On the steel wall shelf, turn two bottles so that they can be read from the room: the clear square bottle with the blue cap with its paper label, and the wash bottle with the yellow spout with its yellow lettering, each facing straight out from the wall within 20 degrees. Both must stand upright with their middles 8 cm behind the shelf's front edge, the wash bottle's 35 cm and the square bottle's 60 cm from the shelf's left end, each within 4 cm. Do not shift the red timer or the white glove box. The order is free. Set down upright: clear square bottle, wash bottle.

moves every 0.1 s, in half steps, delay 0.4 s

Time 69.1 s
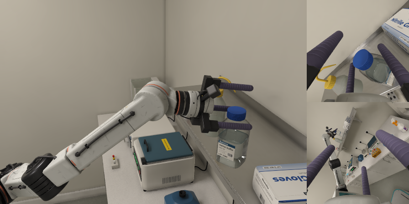C525 R386641278593507535532526409116e328594344 L558582415598515510501550413100e416630408

L496500505498500499460
L497498503498500499470
L497498503500500500500
hold
hold
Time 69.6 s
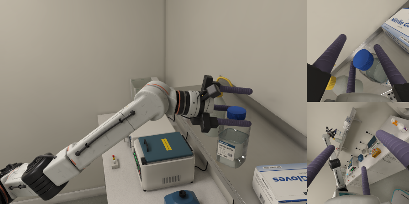C525 R386641278593507535532526409116e328594344 L558582416598515510501550413067e416630408

hold
L497492503
L497484503
L495474503
L493472504
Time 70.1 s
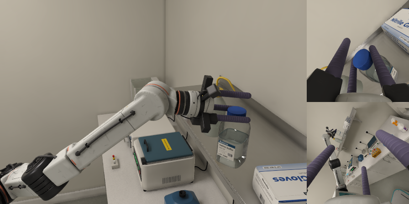C525 R386641278593507535532526409116e328594344 L558582416598516510501549413057e416630408

L492478506
hold
hold
hold
hold
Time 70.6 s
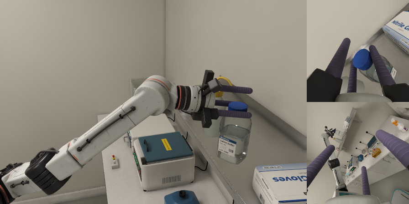C525 R386641278593507535532526409116e328594344 L559578416598516510501549413057e417628411

hold
L498496501500510500500
L502496499500522500500
L506496502500530500500e507484527
L508496502500534500500
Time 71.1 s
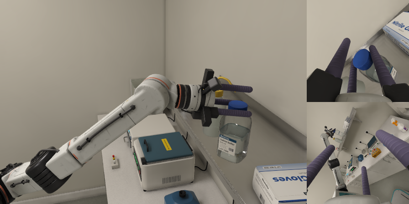C525 R386641278593507535532526409116e328594344 L559578416598516510501549413057e417627412

L509496498500536500500
L507496496500536500500
L506496495500536500500
L505498497500536500500
L502502499500532500500
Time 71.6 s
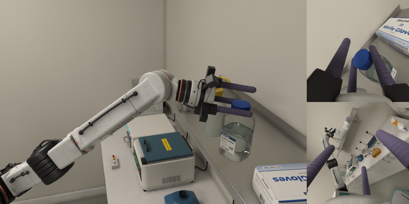C525 R386641278593507535532526409116e328594344 L561578415598516486480550415057e417623416

L500506500500528500500
L497518497500520500500
L494524498500510500500e507510496
L493514496500504500500
hold
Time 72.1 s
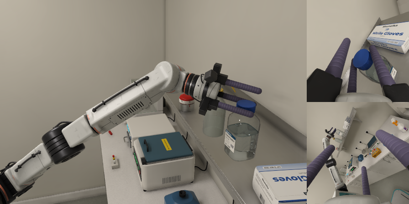C525 R386641278593507535532526409116e328594344 L564579413589516457455549426057e422618433

hold
hold
L497502503500500500540
L498500501500500500540
L498500501500500500540
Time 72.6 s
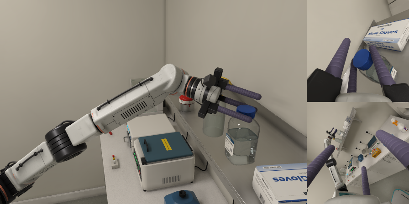C525 R386641278593507535532526409116e328594344 L564582413585516450449550429057e424619435

L496498501500500500524
hold
hold
hold
hold
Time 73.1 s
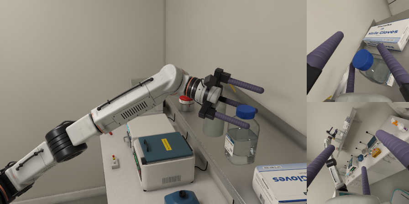C525 R386641278593507535532526409116e328594344 L565583413585516450449549429100e424619435

hold
L476490512500500500516
L453478526
L434468535
L422472538502500501500e451468474
L417484543508502502500e449472475
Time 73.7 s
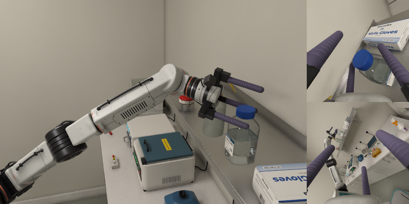C525 R386641278593507535532526409116e328594344 L564583413585516450449549429100e424619435

L416498545512506501500e449470483
L420512548516508502500e451472490
L424522553520508504500e457474498
L432526562522510504500e468476511
L440530572524512505500e483478524
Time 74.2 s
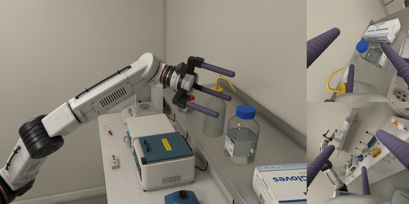C525 R386641278593507535532526409116e328594344 L545577424585517449449552432116e409609428

L456532581524512505500e497484539
L473532588524512505500e512488551
L492530587524512503500e528494560
L508528581522510502500e536500562
L515524571518508503500e541506560
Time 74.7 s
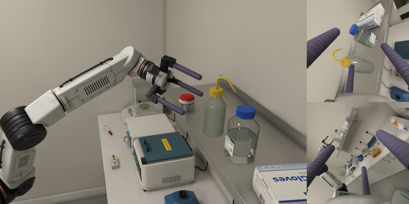C525 R386641278593507535532526409116e329594344 L526583440579529446442563448116e397602428

L516516554512506501500e537510552
L508508531508502500500e523508529
L500498508502500501500e510504509
hold
L495496496
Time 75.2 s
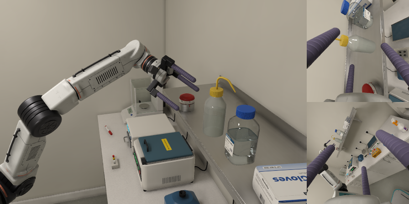C525 R386641278593507535532526409116e329594344 L527591462573541446436570467116e403600444

hold
hold
L513508489
L530518475
L543524467
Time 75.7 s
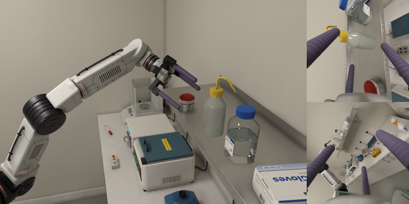C525 R386641278593507535532526409116e329594344 L528592464573542446436570468116e406601448

L548526464e537528488
L548526462e539532486
L546526463501500498500e536532490
L540524468e533528493
L535520473e530526496
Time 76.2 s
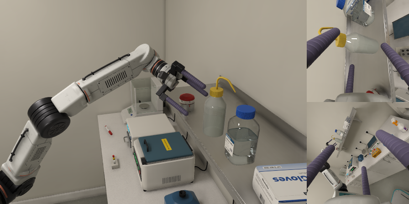C525 R386641278593507535532526409116e329594344 L536596458573543446436570468116e409603447

L529514479e527522501
L523512486e524520503
L510506493
L501500498
hold
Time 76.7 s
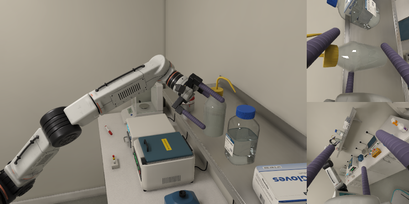C525 R386641278593507535532526409116e328594344 L549604449573542446436570469116e418610444

hold
hold
hold
hold
L496496499
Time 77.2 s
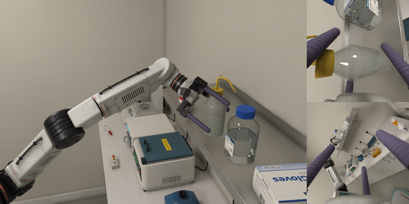C525 R386641278593507535532526409116e328594344 L552605447573542446436570468116e420613444

hold
hold
hold
L498498501500500500474
L499500504
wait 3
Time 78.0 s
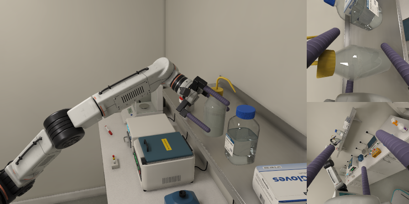C525 R386641278593507535532526409116e328594344 L551605447573542446436570468116e420612444

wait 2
L496496499
L496490499
L496484501
L494474500
L492472500
L492478500
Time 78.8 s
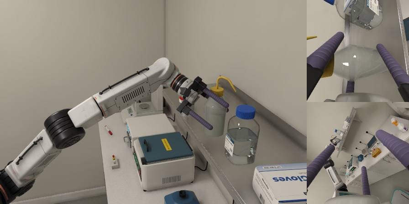C525 R386641278593507535532526409116e328594344 L552605448573542446436570469094e421613445

hold
hold
hold
L496496499
L496496501500498500500
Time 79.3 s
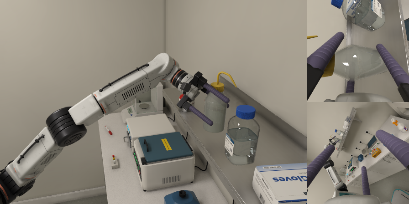C525 R386641278593507535532526409116e328594344 L552601448573542446436570468094e421612448

L495496509500488500500
L497494518500476500500
L498494522502468501500
L497494526502464499500e495514438
L497494530501462498500
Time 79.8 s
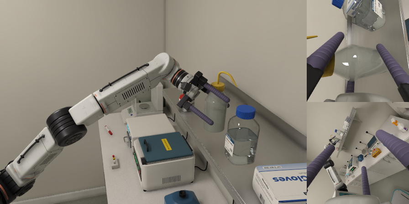C525 R387641278593507535532526409116e328594344 L552601448573542447436570468094e421612448

L499496531500462500500
L499496533500462500500
L497496532500462500500
L496496534500462500500e512534460
L495496532502462499500
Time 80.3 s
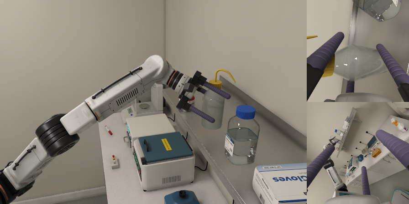C525 R386641278593507535532526409116e328594344 L553601455586542470448570451094e418613434

L495496532502460499500
L495496532500460500500
L494496534500462500500
L491496537500462500500
L491496537500462500500e529534506
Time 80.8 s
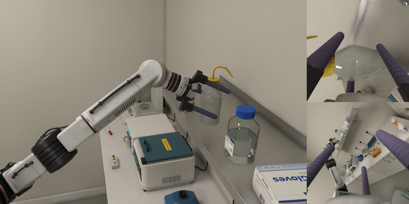C525 R386641278593507535532526409116e328594344 L553601464591542502469570436094e418620423

L493498533501464498500
L492504529502466499500
L491506524502468501500
L493516519500478500500
L492522512500488500500
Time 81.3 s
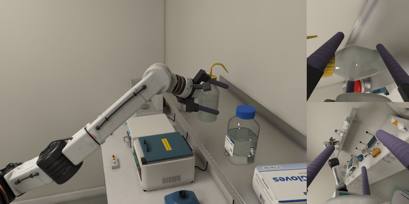C525 R386641278593507535532526409116e328594344 L553600473583543535494570429094e423627420

L493516504500494500500
hold
hold
hold
L498500501499500502522
